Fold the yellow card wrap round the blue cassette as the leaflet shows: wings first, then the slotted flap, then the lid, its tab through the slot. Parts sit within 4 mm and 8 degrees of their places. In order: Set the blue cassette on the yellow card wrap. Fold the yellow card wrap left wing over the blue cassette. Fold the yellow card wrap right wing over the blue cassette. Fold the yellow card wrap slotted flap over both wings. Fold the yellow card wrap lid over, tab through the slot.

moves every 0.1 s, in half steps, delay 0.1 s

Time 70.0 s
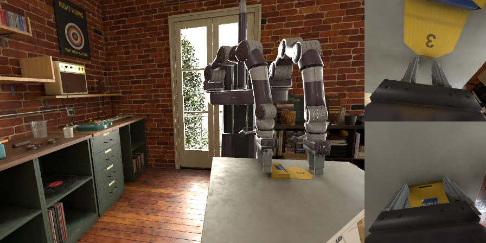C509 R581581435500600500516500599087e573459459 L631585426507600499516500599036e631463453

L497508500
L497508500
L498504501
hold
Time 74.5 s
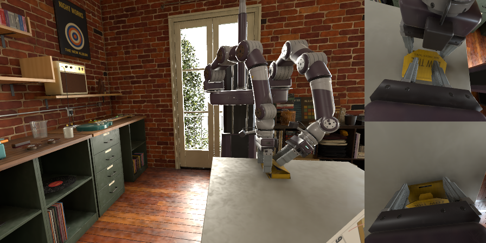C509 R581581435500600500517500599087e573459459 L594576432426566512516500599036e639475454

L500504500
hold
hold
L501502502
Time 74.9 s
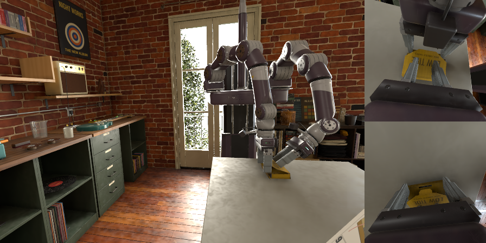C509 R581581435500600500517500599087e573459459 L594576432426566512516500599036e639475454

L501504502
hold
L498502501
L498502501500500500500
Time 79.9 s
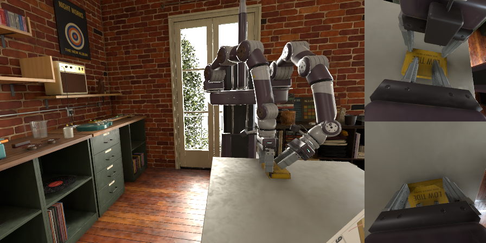C509 R583581434500600501517500599086e574459459 L595578432425565512516500599036e640478454

L497490503
L498488501
hold
hold
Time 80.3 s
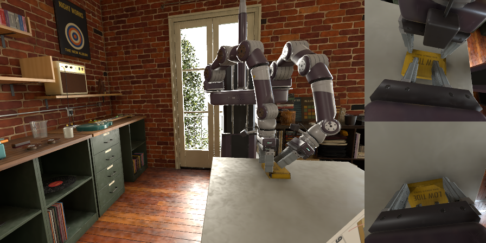C509 R583581434500600501517500599086e574459459 L595577432426566512516500599036e640476454

hold
R500492503 L500486503
R500482497499500498460 L499478508500500500464
R503480466499500498460 L492490538499500493500
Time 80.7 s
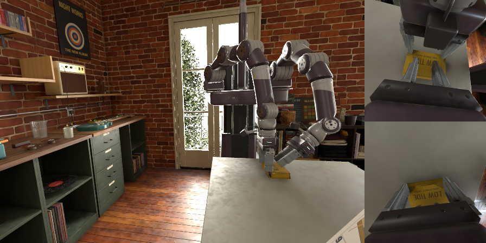C509 R583579434500600500517500599085e574457459 L595575432426566512516500599028e640473455

R507488434498500501460 L489508571498500486500
R516498416498500501460 L498512585
R526504413499500498460 L507512583499500496500
R528516437499500498484 L510518559
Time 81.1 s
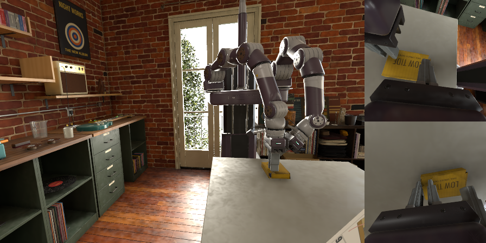C509 R586579417500600500517500599001e574465456 L594577449430571511516500599000e637468460

R523526465 L507526536
R514524488 L502526514
R505518503 L497518497
R502510514 L497508487
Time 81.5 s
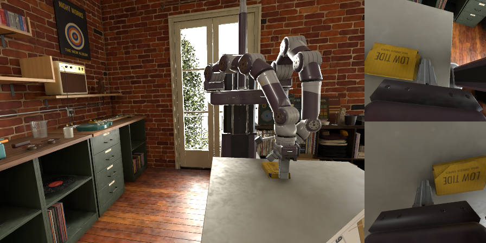C509 R590584413500600500517500599000e575473456 L595582452430571511516500599000e637473460

R502502522 L496502483
R503498519 L497500487
R502500514 L498498491
R501498510 L498498494
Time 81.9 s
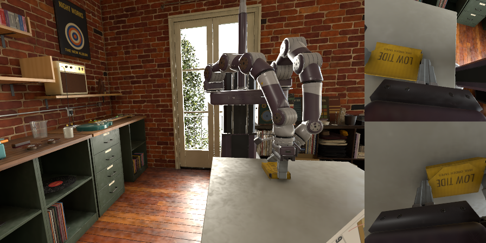C509 R590584416500600499517501599000e576471456 L595582449430571511516500599000e637474459

hold
hold
hold
R499498498 L500496506
R495488491 L503488510
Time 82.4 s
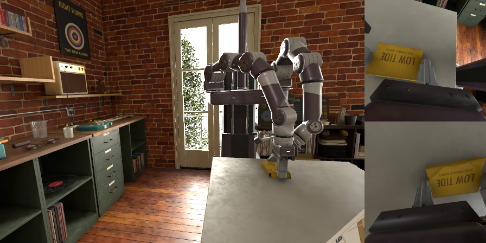C509 R590584416500600500517500599000e576471456 L595582449430571511516500599000e637473459

R488448492 L519454510499500498500
R477412498500500500540 L536418506499500496540
R461404504500500500540 L552412500500500494540
R447416511501500502540 L567424496500500494540
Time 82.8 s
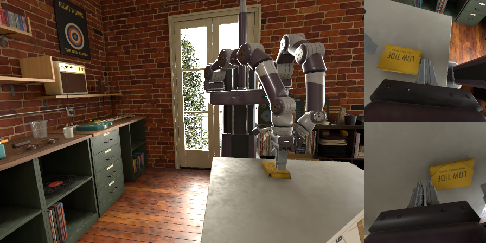C509 R585569415500600499517501599040e572457457 L602568450432573510515501599030e642459462

R432432512501500502540 L573436491500502494540
R427442512501500502540 L573444488500502494540
R438460513501500502515 L559460492500502494525
R456476510 L540476498500502494500
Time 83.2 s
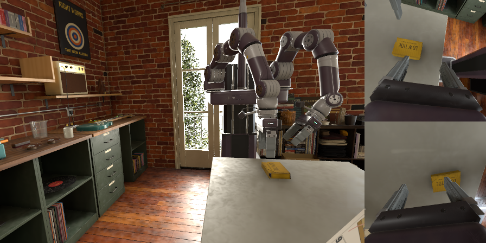C509 R572557417500600499517501599094e563444459 L617556447435575510515501599094e652447465

R477488506 L520488499
hold
hold
R498500501
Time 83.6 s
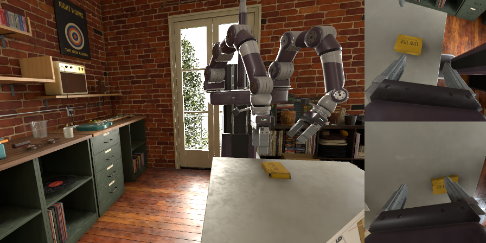C509 R569556418500600500517500599094e562443460 L620555447436576510516500599094e653446465

L500498503
hold
R498498504
L500498503
R497498503
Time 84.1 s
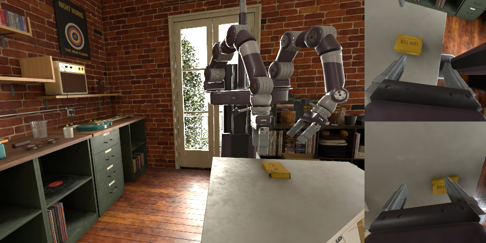C509 R569556418499600500517500599094e562443460 L620555447436576510516500599094e653446465

L500498503
hold
hold
hold
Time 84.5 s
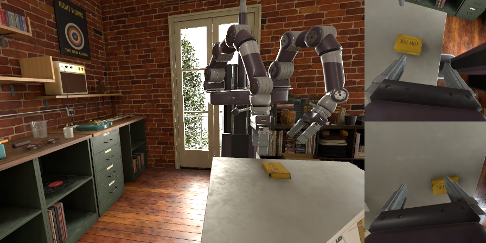C509 R568556418499600500517500599094e561443460 L620555447436576510516500599094e653445465

hold
hold
hold
hold
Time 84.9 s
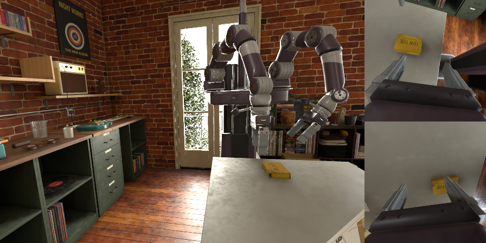C509 R568556418499600500517500599094e561443460 L620555447436576510516500599094e653445465

hold
hold
hold
hold
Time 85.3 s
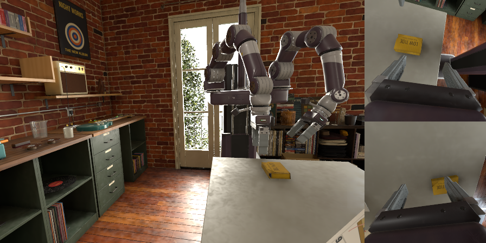C509 R568556418499600500517500599094e561443460 L620555447436576510516500599094e653445465

done
